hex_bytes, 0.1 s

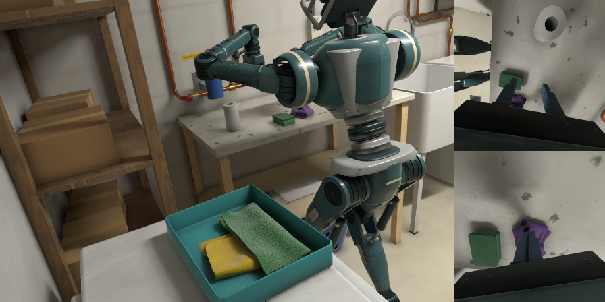R 262 447 1594, -6 100 6, 77 1 64, 4. L 80 319 1515, 0 100 1, -38 -1 92, 49. Base. Camera 1390, -5 38 92, 99 14 0

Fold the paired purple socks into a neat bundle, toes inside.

81380B8237FC7DB825FF58008008008008008008D3800800800
